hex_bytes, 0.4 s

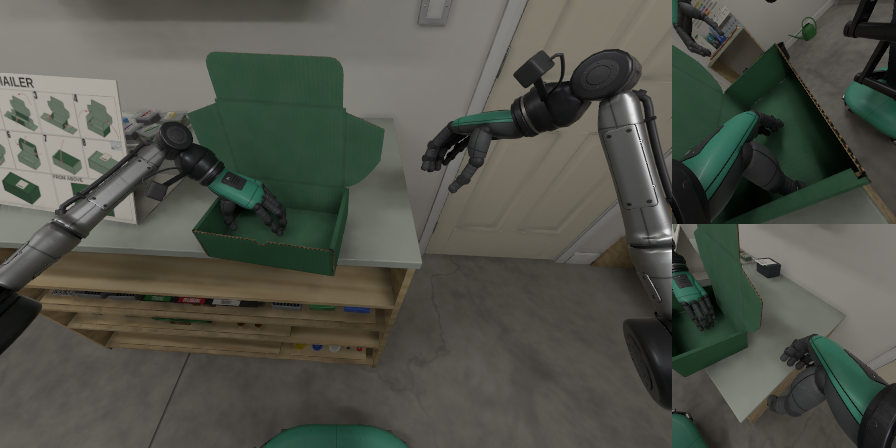R 191 274 384, -35 92 -17, -37 3 93, 57, tips 15 11 124, 21 83 125, 4 82 125, -13 84 121, -28 86 109. L -184 416 385, 1 100 1, -99 1 13, 94, tips 16 3 124, 21 -106 124, 5 -107 125, -13 -107 122, -28 -104 102. Base. Head 0 39. Camera 1292, 0 73 69, 100 0 0

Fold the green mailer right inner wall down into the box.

80080080080080080067C80080080080080080080080080080080080080080080088B8587FF7FF80E81C010811807801800800800800800800800800800800800800886769812800800
